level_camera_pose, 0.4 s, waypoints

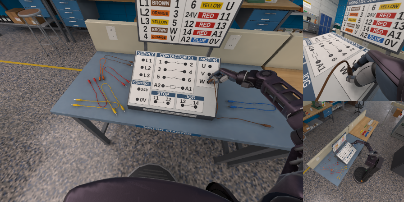R 314 424 434, -56 82 14, -37 -39 84, 2, tips 13 29 105, 14 49 106, 5 38 52, -9 36 47, -18 35 43. Base. Head 6 55. Camera 583, 0 82 58, 100 0 0
R579606358444582514463461584002t500500500i500500500m500500500r500500500l500500500 B500500500 E500500

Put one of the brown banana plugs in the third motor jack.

R579608359445582514463461584000t501521491i503480491
